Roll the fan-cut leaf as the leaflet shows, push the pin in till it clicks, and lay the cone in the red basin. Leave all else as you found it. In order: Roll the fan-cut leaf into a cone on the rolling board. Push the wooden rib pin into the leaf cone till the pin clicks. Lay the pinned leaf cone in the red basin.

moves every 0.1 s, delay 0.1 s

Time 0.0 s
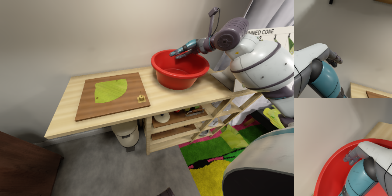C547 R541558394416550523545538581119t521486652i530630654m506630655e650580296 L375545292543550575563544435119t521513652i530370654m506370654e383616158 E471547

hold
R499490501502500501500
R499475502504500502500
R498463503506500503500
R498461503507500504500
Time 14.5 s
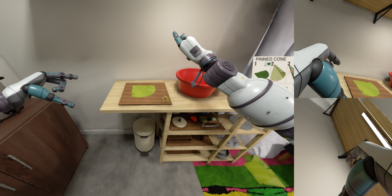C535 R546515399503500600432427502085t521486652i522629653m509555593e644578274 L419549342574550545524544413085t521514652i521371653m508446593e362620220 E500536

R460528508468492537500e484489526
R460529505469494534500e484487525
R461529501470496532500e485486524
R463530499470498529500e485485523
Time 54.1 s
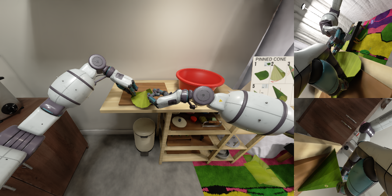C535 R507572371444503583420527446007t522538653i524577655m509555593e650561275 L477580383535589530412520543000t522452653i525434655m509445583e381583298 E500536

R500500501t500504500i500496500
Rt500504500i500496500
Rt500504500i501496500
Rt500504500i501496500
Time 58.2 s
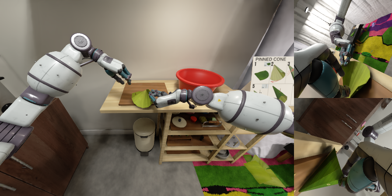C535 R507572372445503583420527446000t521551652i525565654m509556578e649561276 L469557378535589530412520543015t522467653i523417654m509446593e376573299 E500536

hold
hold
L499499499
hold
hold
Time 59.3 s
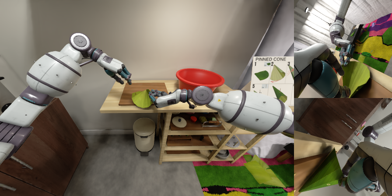C535 R507572372445503583420527446000t521551652i525565654m509556578e649561276 L468557377535589530412520543025t521472655i522409657m509446593e375573299 E500536

Lt501530496i501473495
hold
Rt506523490i505477489
Rt507523489 Li500499500
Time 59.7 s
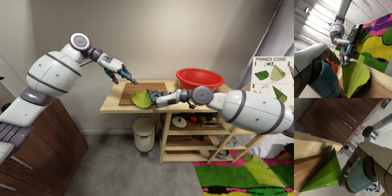C535 R507572372445503583420527446000t521551652i525565654m509556578e649561276 L468557377535589530412520543083t522512652i522372653m509446593e375573299 E500536

Ri505478489
hold
L500500501t500499500i500501500
R505500496i505478490 L502495505499496500500t500496501i500504501
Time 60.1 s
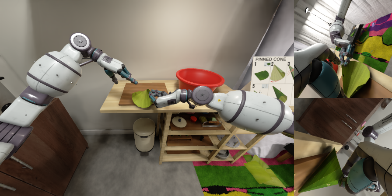C535 R507572372445503583420527446000t521550652i525565654m509556578e649561276 L468557377535589530412520543085t521514652i522370653m509446593e375573299 E500536

R512501490t507524490i505477490 L504489510497490499500t500493501i500507501
R517501486t507523490i505478490 L507485512496486499500t500491501i500509501e500490504
R517501485t507524490i505476489 L510486512496485499500t500489501i500511501e500490504
R515501487 L513488512496485499500t499489500i499510500e502491505
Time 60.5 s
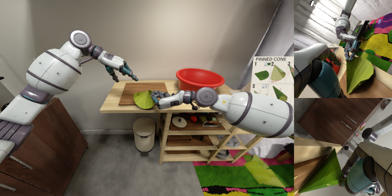C535 R511573369445503583420527446000t521551652i525565654m509556578e652562271 L470553381533589531408522532074t522507653i522378654m509446593e376570300 E500536

R514502488 L515491512496485498500t499489500i499511500
R514501489 L518492510496485498500t500489500i500511500
R513502489 L520494509496485499500t500491498i500511495
R512501489499499502500 L522494508496485499500t501490492i501511489
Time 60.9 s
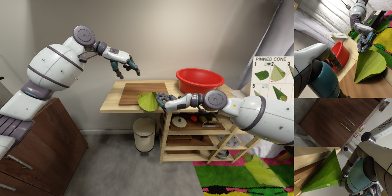C535 R517573363445503583420527446000t521550652i525565654m509556578e656562263 L475549385528591531404526511054t521493653i521392654m509446593e377567302 E500536

R512502490499499505500 L523496507497485499500t502490486i502510485
R512502492499499506500 L525499506497486498500t503490482i503509486
R511503492499499506500 L526500505497486498500t502493487i503509491
R509502492500499506500 L526500504496485499500t501493493i502509496
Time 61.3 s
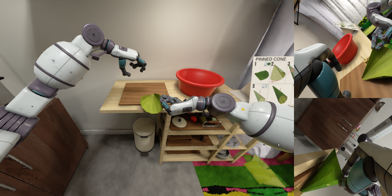C535 R522574359444501583420522445000t521550652i525565654m509556578e659565256 L484548388522592531404527489033t524480640i524406639m509446593e381565305 E500536

R509502492500499506500 L526501503496485499500t500492498i501509499e510494508
R508502493500499506500 L527503502496485499500t500490499i501510500e510495508
R508502494499499506500 L527505502497485498500i501511500e512497508
R507503495499499507500 L526506501497485499500t500494500i501505500
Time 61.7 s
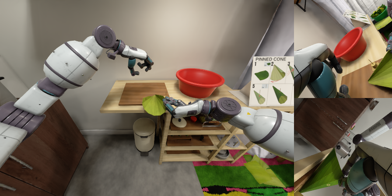C535 R525574356443497582419515443000t521550652i525565654m509556578e660571249 L495548390518594529409527468018t524470634i526418635m509446593e385563309 E500536

R507502496500499507500 L525506500496486499500t500494500i501505500
R505503496500499506500 L526507499496486499500t500493500
R505503496499499506500 L524508499496485499500t500502500i500502500
R504503497499499506500 L523509498496485499500t500499498i501506498m500500498
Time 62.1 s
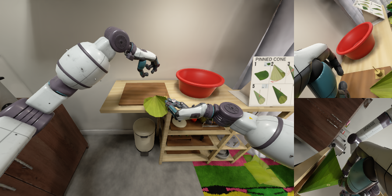C535 R528575354442493581419507442000t521550652i525565654m509556578e659578244 L505551390513595527418526448006t524462633i527425635m509446593e391563312 E500536

R503502497499499506500 L522509498497485499500t500501500i500501500m499500500
R502502498500499506500 L522510497497486499500t500497500
R502503498500499506500 L520511497496486499500t500496501i499497501m500500501
R501503499499499506500 L519511497496485499500t500496499i500503499m500500499
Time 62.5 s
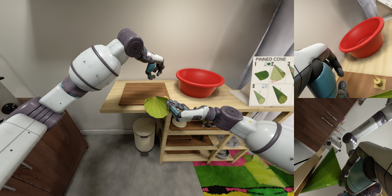C535 R530576353441489580419500441000t521550652i525565654m509556578e658583241 L514555389510597524432524431004t524462633i527428635m508446592e399564316 E500536

R501502500499499505500 L517511497496485499500t500499500i500499500m501500500e519498508
R501501500500500504500 L516512496496485499500t500498500i500499500
L514511496496486500500m500500501
L514513495496486500500
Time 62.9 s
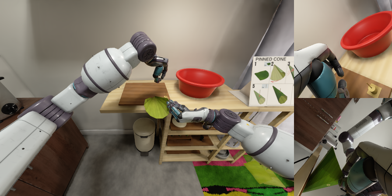C535 R530577352441486580420493440000t521550652i525565654m509556578e656589239 L521559388507598520448520417002t524459633i527427635m509446592e406564319 E500536

L512512495496485499500
L510513495496485499500
L509512496496486500500
L508512497496486500500
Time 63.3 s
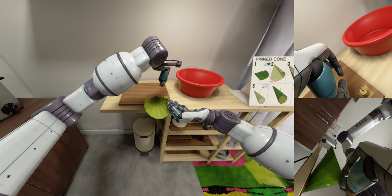C535 R530577352441486580420493440000t521550652i525565654m509556578e656589239 L526564386506599515467516407001t525457633i527426635m508446593e414566321 E500536

L507512497496485499500
L505514496496486499500
L504517496496487500500e513504502
L503514497497491500500
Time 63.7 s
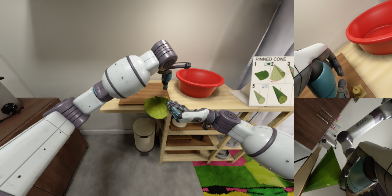C535 R530577352441486580420493440000t521550652i525565654m509556578e656589239 L528569384505599510487511401001t525457633i527426635m508446593e421568322 E500536

hold
L500501500
hold
Rt508525490
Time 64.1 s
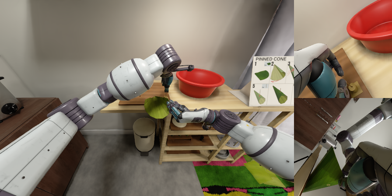C535 R530577352441485580420493440000t521550652i525565654m509556578e656589239 L529573384504600508495508400001t525457633i527426635m508446593e424569322 E500536

hold
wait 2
L500500501
hold
hold
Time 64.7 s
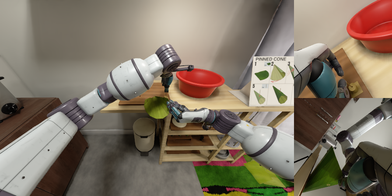C535 R530577352441486580420493440000t521550652i525565654m509556578e656589239 L529573384504600508494508400001t525457633i527426635m508446593e424569322 E500536

hold
L501509498
L502517498
L501521498
L500516500
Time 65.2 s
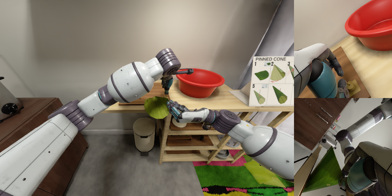C535 R530577352441486580420493440000t521550652i525565654m509556578e656589239 L529577383504600508494508400001t525457633i527426635m508446593e423571322 E500535

L500511499
L500506500
L500503500
hold
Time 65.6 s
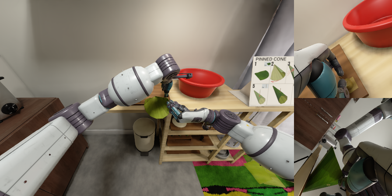C535 R530577352441486580420493440000t521550652i525565654m509556578e656589239 L529581383504600508494508400001t525457633i527426635m508446593e423574321 E500536

hold
Lt499497500i500503500
Lt499495500i500505500
Lt500495500
Lt500496500i500505500
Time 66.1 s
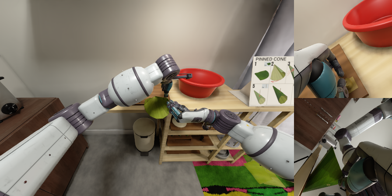C535 R530577352441486580420493440000t521550652i525565654m509556578e656589239 L529581383504600508494508400000t524454633i527429635m508446593e423574320 E500536

Lt500497500i500505500
Lt500496500
Lt500500499i500501499
Lt501497497i501503497m500500497
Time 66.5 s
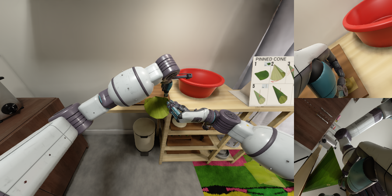C535 R530577352441486580420493440000t521550652i525565654m509556578e656589239 L529581383504600508494508400000t524451634i527433636m508446593e423574320 E500536

Lt501494496i501506496m500501496
hold
Lt501494497i501506497m500500496
Lm500500496
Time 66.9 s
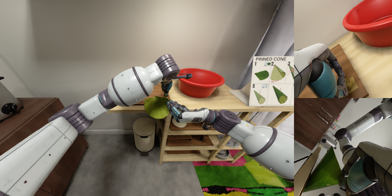C535 R530577352441486580420493440000t521550652i525565654m509556578e656589239 L529581383504600508494508400000t524451632i528433635m508447589e423574320 E500536

Lm500500496
Lm500500496
Lm500500496
Lt501496498i501505498m500500498
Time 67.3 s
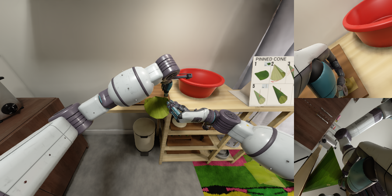C535 R530577352441486580420493440000t521550652i525565654m509556578e656589239 L529581383504600508494508400000t524451632i528433635m509446584e423574320 E500536

Lt500499499i500502499m500500501
Lt500501500i500499500m500500503
hold
Lt500501500i500499500
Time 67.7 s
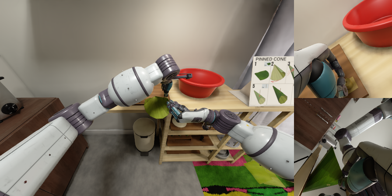C535 R530577352441486580420493440000t521550652i525565654m509556578e656589239 L529581383504600508494508400000t524452632i528432635m509446584e423574320 E500536

Lt500501500i500499500
Lt500502500i499498500
hold
Li499498500m500500501
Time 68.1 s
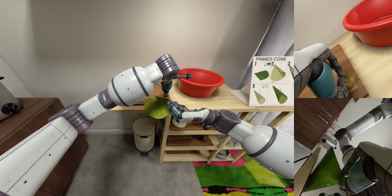C535 R530577352441486580420493440000t521550652i525565654m509556578e656589239 L529581383504600508494508400000t524453633i527431635m509446585e423574320 E500536

Li500498500m500500503
Lt501501500
Lm500500503
L499500500t500501501m500500503
hold
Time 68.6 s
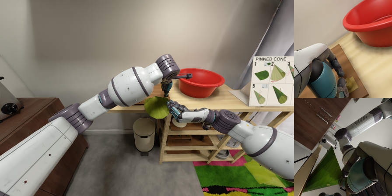C535 R530577352441486580420493440000t521550652i525565654m509556578e656589239 L529581383504600508494508400000t524454632i527428635m509446589e423574320 E500536

Lt500499500i500501500m500499504
Rt509525490 Lt500495500i500505500
hold
Lt500496500i501505500
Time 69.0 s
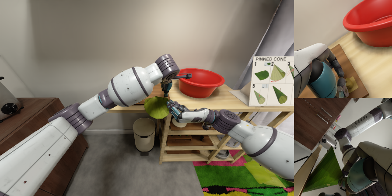C535 R530577352441486580420493440000t521551652i525565654m509556578e656589239 L529581383504600508494508400000t524452633i527431635m509446593e423574320 E500536

Lt500501500i500501500
Lt501498498i501503498m500500499
Lt501495497i501505497m500501496
Lt501493496i501506496
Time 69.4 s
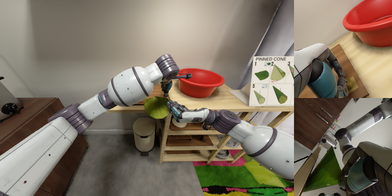C535 R530577352441486580420493440000t521551652i525565654m509556578e656589239 L529581383504600508494508400000t524452633i528433635m509446592e423574320 E500536

Lm500500496
Li501506497m500500496
Lt501497499i501503499m500500499
Lt500500501i501500500m500500502
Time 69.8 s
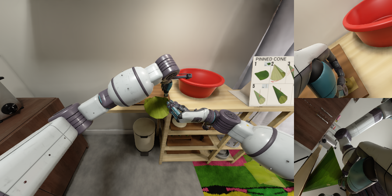C535 R530577352441486580420493440000t521551652i525565654m509556578e656589239 L529581383504600508494508400000t525450632i528433635m509446587e423574320 E500536

Lt500501500i500499500
Lt500501500m500500502
Lt500501499i499499499
Lt500502500i500498500
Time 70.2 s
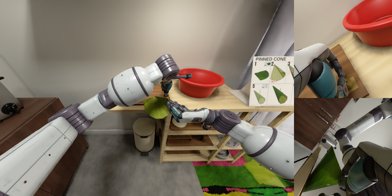C535 R530577352441486580420493440000t521551652i525565654m509556578e656589239 L529581383504600508494508400000t525452633i528432635m509446590e423574320 E500536

Lt500503500i500497500
Lt500502500i500498500
Li499498500m500500501
Lm500500502
L499500500
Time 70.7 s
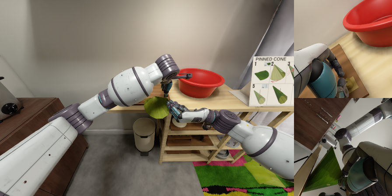C535 R530577352441486580420493440000t521551652i525565654m509556578e656589239 L529581383504600508494508400000t524454633i527429635m509446590e423574320 E500536

Lm500499502
Lt500497501i501503501
Lt500496501i501505501
Li501505500
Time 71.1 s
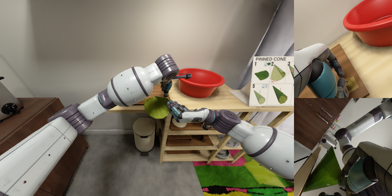C535 R530577352441486580420493440000t521551652i525565654m509556578e656589239 L529581383504600508494508400000t525453633i527430636m509445592e422574320 E500536

Lt500496500i500504499
Lt500499498i500502498
Lt500497497i500504497m500500496
Lt501495496i501506496
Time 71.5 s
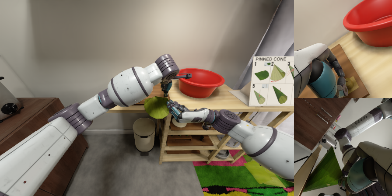C535 R530577352441486580420493440000t521551652i525565654m509556578e656589239 L529581383504600508494508400000t524451633i527432636m509445592e422574320 E500536

hold
Lm500500496
Lt501494498m500500496
L502498500i501506497m500500496
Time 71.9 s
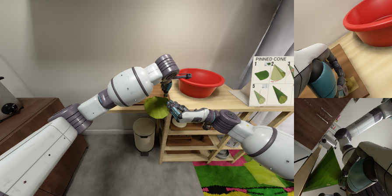C535 R530577352441486580420493440000t521551652i525565654m509556578e656589239 L529581383504600508494508400000t524451632i528433635m509445587e422574320 E500536

L503496500m500500496
L503491500m500500496
L501486500t501494497m500500496
L501480500e502486505
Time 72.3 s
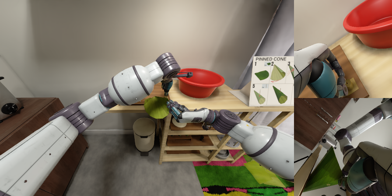C535 R530577352441486580420493440000t521551652i525565654m509556578e656589239 L530579383504600508494508400000t524450632i528433635m509445582e423574321 E500536

L500479500m500499497
L500485500
hold
hold
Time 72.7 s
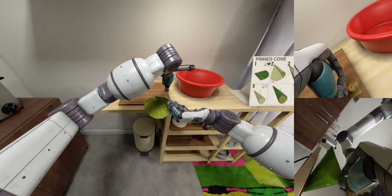C535 R530576352441485580420493440000t521551652i525565654m509556578e656589239 L530572383504600508494508400000t524450632i528433635m509444579e424569322 E500536

hold
L495490504497498493500
L489481507494496487500
L481477507493495483500
L475481504493495482500
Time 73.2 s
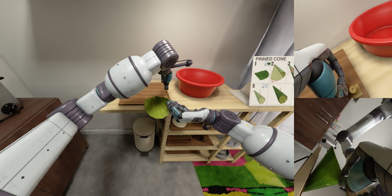C535 R530576352441485580420493440000t521551652i525565654m509556578e655589239 L528568385513599504497504400000t524450632i528433635m509444579e423570322 E500536

L468484500492494482500
L465487497492494482500e469518484
L461492494492495482500
L458495492493495482500
